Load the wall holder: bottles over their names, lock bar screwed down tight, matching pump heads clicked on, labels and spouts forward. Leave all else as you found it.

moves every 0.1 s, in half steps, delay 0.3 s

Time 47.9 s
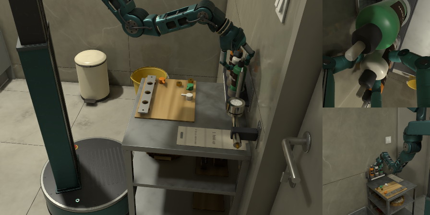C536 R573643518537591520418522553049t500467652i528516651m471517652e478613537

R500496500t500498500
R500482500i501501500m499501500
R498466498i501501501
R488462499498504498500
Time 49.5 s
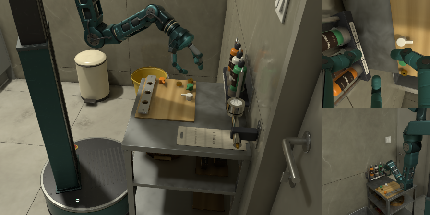C536 R529650519547588487448539576058t500463652i532519652m468519652e437633554

R403560515517518533500
R409556516517516535500
R419550515515512531500
R441538509512508523500
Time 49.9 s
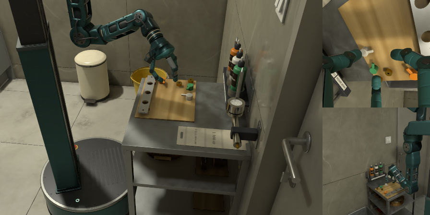C536 R507664523529595490456523587058t500463652i532519652m468519652e423634557

R462524505507506515500
R484510503
hold
hold
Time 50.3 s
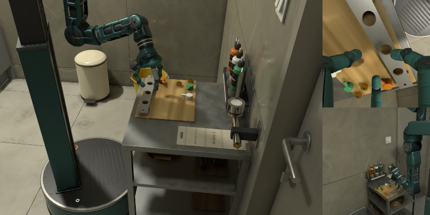C536 R492673525511599498461506592058t500463652i532519652m468519652e417633559

R500512500500500502500t500497500i503502500m497502500
R500526498t500495500i505503500m495503500
R500534498m496502500
R498536500
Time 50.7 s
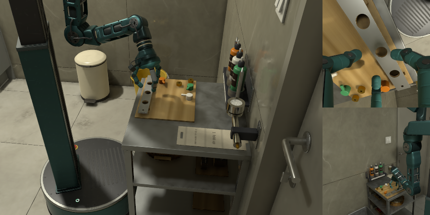C536 R490674526508600499462504592058t500463652i532519652m468519652e417633559

R498530500
R500520500500498500500
R500510500
hold
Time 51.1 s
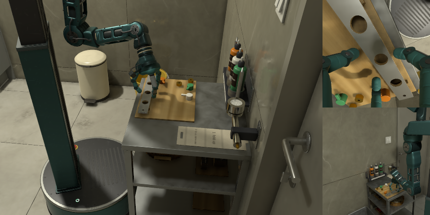C536 R490682526507600499462503592067t500458652i537521652m464521652e416633559

hold
R500500500
Rt500502500i498499500m502499500
Rt500508500i493496500m507496500
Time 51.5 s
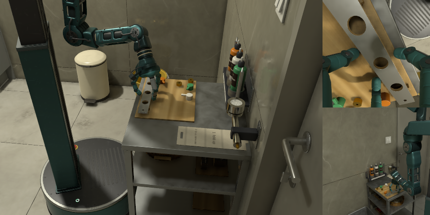C536 R490684526507600499461503592068t500458652i537521652m464521652e416633559

Rt500511500i490494500m510494500
Rt500502500i496498499m504498500
Rt500500501i499499500
Rt500499500m503498500
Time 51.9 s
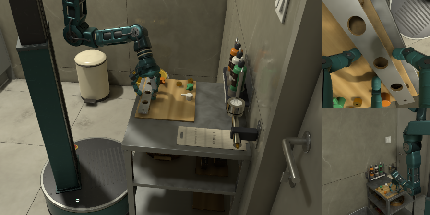C536 R490684526507600499461503592059t500463652i533519653m467519652e415633559

Rt500504499i495497499m505497499
Rt500508498i490494497m509495497
R500496500t500509498i489493497m510494497
R500482500
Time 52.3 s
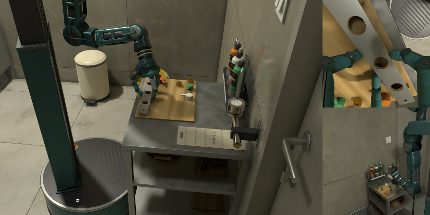C536 R490684526507600499461503592054t500465653i531518653m471517652e415633559

R506462499m507496498
R526444498500500496500t500504499
R550434495497500490500
R576428495495500486500
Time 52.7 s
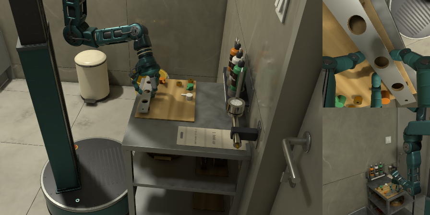C536 R490682526507600499461503592047t500470652i531518653m475515651e416633559

R592428494495500484500
R598428491495500484500
R600430491495500486500
R600432491497500488500
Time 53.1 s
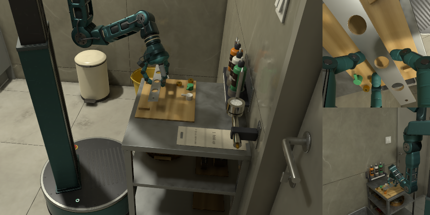C536 R503667525515599496461509592046t500470651i531518653m475514651e424634557

R602432491497500490500
R604434490499502492500
R604436492
R606438492500500500500
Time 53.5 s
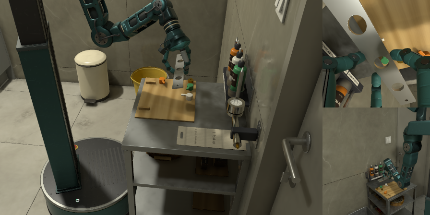C536 R524652522524597493463515591046t500470651i531518653m475514651e445632553

R608438490503500506500
R608440490505500510500
R608442490505500510500
R600448491505498512500
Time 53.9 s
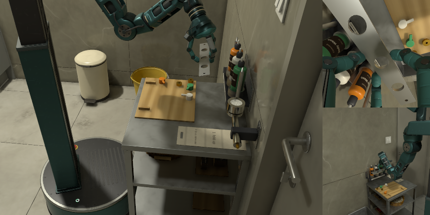C536 R545640521525596493464516592046t500470651i531518653m475514651e468622550

R588456492505498512500
R562480494503500508500
R536504497
R514522499500500500500
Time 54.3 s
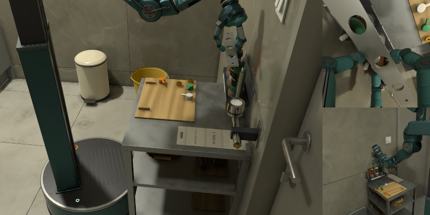C536 R570627518515599498462508592046t500470651i531518653m475514651e492602546

R504526500
R500518500
hold
hold
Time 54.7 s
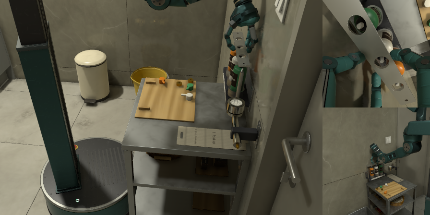C536 R576629518512599499462506592046t500470651i531518653m475514651e500590545

R498498500
hold
hold
R500502502
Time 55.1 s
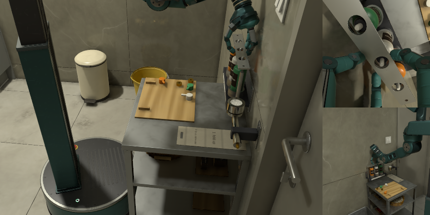C536 R577630518513599498462506592046t500470651i531518653m475514651e499591545

R501504506498502502500
R501506506
R500508502500500502500
R500512500
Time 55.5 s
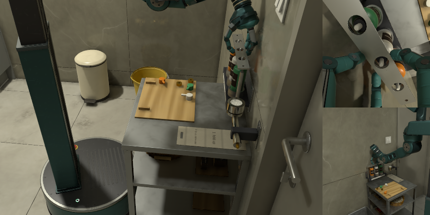C536 R577631518513599498462506592046t500470651i531518653m475514651e499591545

R500514498500500502500
R500516500
R500514500500500502500
hold
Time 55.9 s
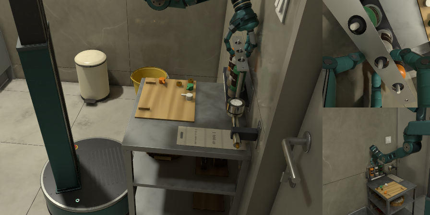C536 R577633518511599498462506592046t500470651i531518653m475514651e500590545

hold
R500500500t500503499
Rt500500499i492496498m502499499
Rt500494500i499499499m495503500
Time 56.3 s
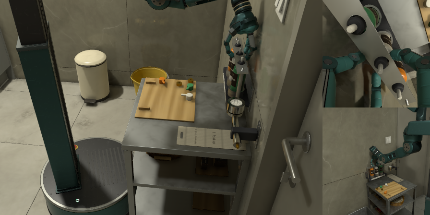C536 R577635518510599498462506592046t500470651i531518653m475514651e500590545

Rt500490501i503502500m491505501
Rt500490501i504502499m490506501
Ri504502500m492505501
Rt500498500i502501500m497502500
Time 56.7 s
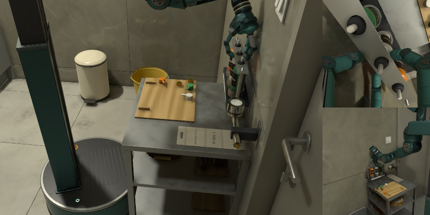C536 R577635518510599498462506592050t500467651i532518653m473516651e500590545

hold
R498498500
R498484500
R494472501500500498500
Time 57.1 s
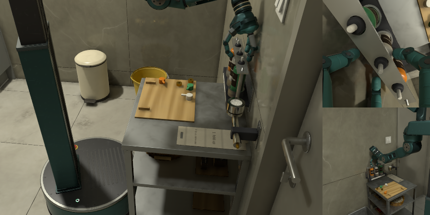C536 R577635518510599498462506592065t500459652i535520652m464521652e500590545

R476474502499502488500
R456486506496502478500
R441498509495502472500
R427508517495502468500
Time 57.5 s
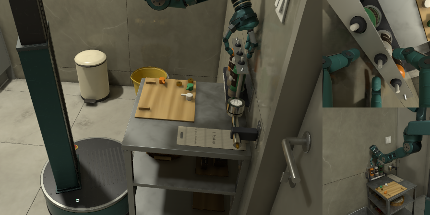C536 R576631518512599498462507592065t500459652i535520652m465520652e500590545

R418518522495500466500
R419540536495496472500
R427566553495492484500
R438582564496490498500
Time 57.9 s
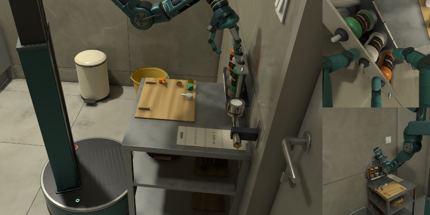C536 R563631521533594494466518592065t500459652i535520652m465520652e484610548

R446588567499490508500
R454592566502492520500
R458594566505494530500
R461590562505496536500
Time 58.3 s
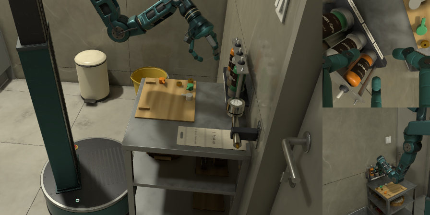C536 R548645532542591493463524590065t500459652i535520652m465520652e460627554

R463582558505498538500
R472562545505498530500
R483542530504498520500
R491522515503500510500
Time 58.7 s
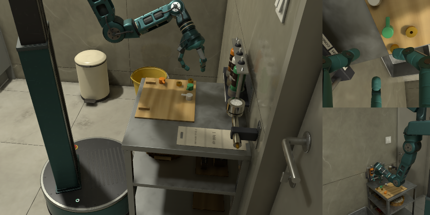C536 R538665546521598497455513589065t500459652i535520652m465520652e454629558

R498506504502500504500
hold
R500498500
Ri499499500
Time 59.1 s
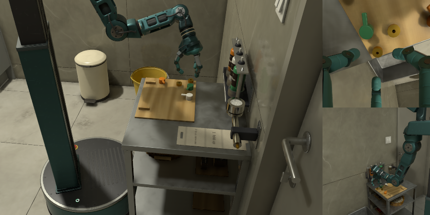C536 R534673552509600499454505589065t500459652i535520652m465520652e457628560

R500512500t500506500i494497500m505497500
R502526500t500511500i490494500m510494500
R502538500t500511500i490494500m510494500
R500542500t500501500i499499500m501500500
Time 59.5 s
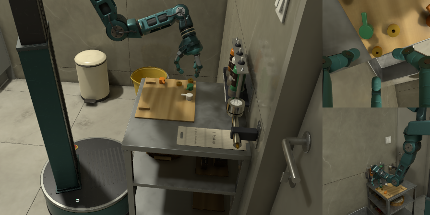C536 R535673552509600500454504589064t500460652i535520652m465520652e457628560

R500538500t500503500i495497499m504498499
R500528500t500503500i497498500m502499500
R500514500m504498500
Rt500503500m503498500
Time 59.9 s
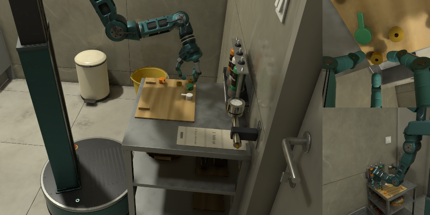C536 R535682552508600500454504589046t500469652i527515652m473516652e456628560

R500500500t500503499i496498499m503498499
Rt500500501i499500500m500500501
Rt500501500i498499499m501499500
Rt500499501i500500501m499501501
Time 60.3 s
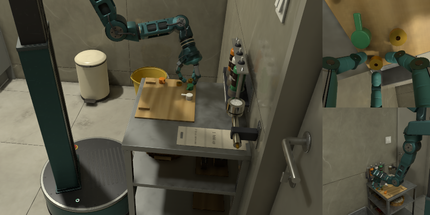C536 R535684552508600500454504589037t500473652i523513652m476514652e456628560

Rt500505500i497498500m504498500
hold
Rt500505500i496498500m504497500
Rt500505500i496498500m504498500
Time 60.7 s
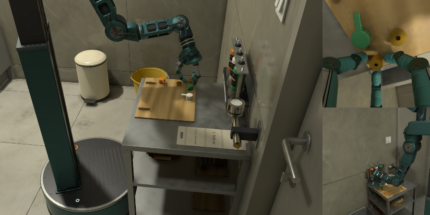C536 R535684552508600500454504589035t500474653i521512652m477513652e456628560

Rt500505500i496498500m504498500
Rt500505500i496498500m504497500
Rt500501500i498499500m504497500
Rt500505498i494497497m506497497
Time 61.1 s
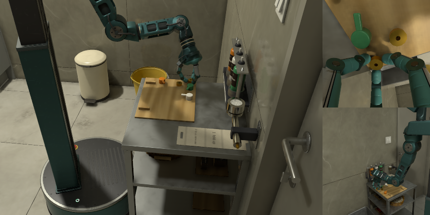C536 R535684552508600500454504589024t500480653i517510652m482511652e456628560

Rt500511495i487492493m513493493
Rt500514493i483490490m516491490
Rt500512494i486492492m513492492
R500488500t500511495
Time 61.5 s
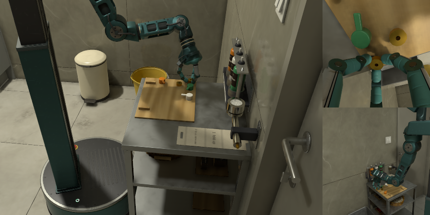C536 R535684552508600500454504589020t500482653i516509653m484509653e456628560

R500470500500500498500
R508440499499500492500
R520414500499500484500
R530398501500500478500
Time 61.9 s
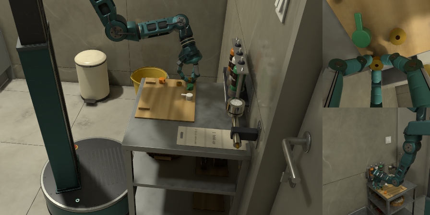C536 R535684552509600500454504589018t500483652i515509652m484509652e456628560

R538392501500502474500t500512494i485491491m515492492
R546390498500504476500t500513493i483490490m517490491
R552392497500506482500t500515492i481489488m519489489
R560396497501506492500
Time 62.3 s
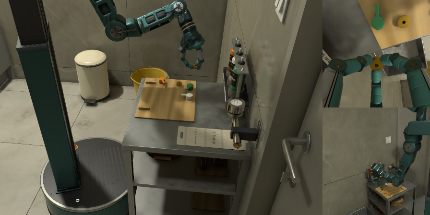C536 R540664552522598499455511589018t500483652i515509652m484509652e456628560

R568400496500508502500
R580412495501508514500
R594428493502508524500
R594446491502506526500
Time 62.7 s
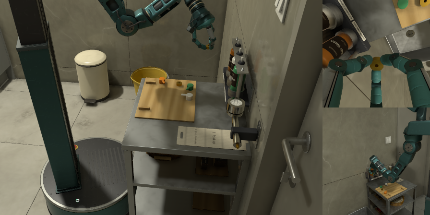C536 R552640551532595498460515590018t500484652i515508652m484509652e467623562

R579462491502504524500
R558480493502502518500
R536498497501500510500
R518510498
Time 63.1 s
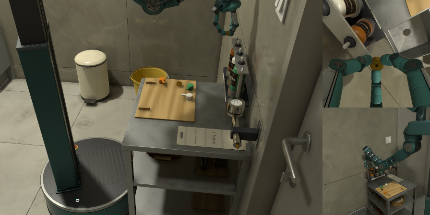C536 R571627550515599498463507593018t500484652i515508652m484509652e493601562

hold
hold
hold
R502508500
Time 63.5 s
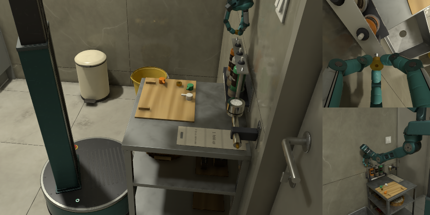C536 R577626549508600499463504593018t500484652i515508652m484509652e502586562

R502514498498500502500
R502518498
R502516498
R500516500
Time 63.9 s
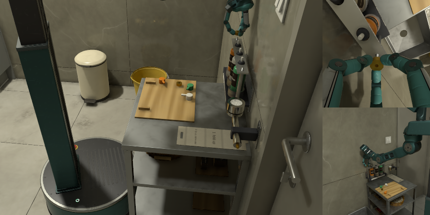C536 R578627549508600499463504593018t500484652i515508652m484509652e502587562

R500514500
hold
hold
hold
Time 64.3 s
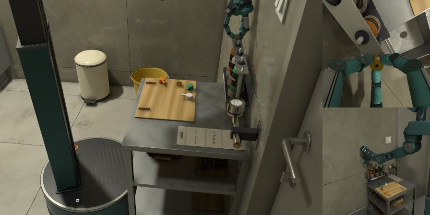C536 R578631548508600498463504593018t500484652i515508652m484509652e502587562

hold
R500502502500498500500t500511495i485492492m515492492
R500500502498494498500t500504499i495497498m505497498
R498498502494490497500t500499500i501500500m499500500
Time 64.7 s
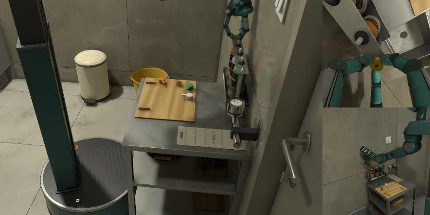C536 R578631548508600498463505593018t500484652i515508651m484509652e502587562

R498498504491486495500
R497498506489478491500t500499499i501501499m499501499
R497498506485472489500t500499499i502501500m498501500
R495502507481468488500t500495499i505503500m495503500
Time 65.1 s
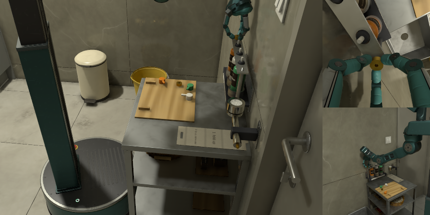C536 R578631548510599496458508590021t500482653i516509652m483510652e501589562

R493504507481466486500t500488500i510506501m490506501
R491508507481464486500t500480500i514508501m486508501
R492510505481464486500t500485500m490506500
R492514503481466486500t500494500i507504500
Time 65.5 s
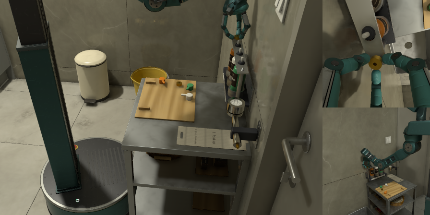C536 R577631549519597487441522578029t500477652i519511652m480512652e495599564

R492516501483468488500m498501500
R494516501485474489500t500502500
R496514500487480491500
R496510500491486495500
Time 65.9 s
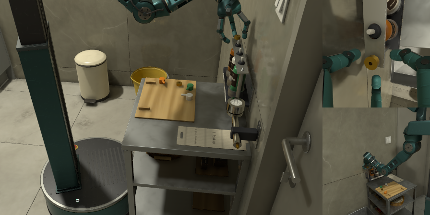C536 R576633550534592480427539556058t500461652i531518653m468518652e484611564

R498508500496490496500
R498506500
hold
R500500500
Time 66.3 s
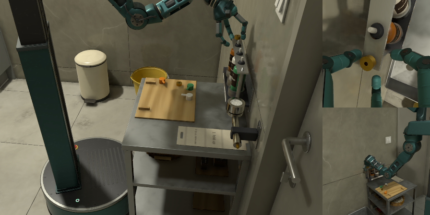C536 R575635550541588478422547542058t500463652i532518652m468519653e477617563

hold
hold
R490498497
R479498494500500502500
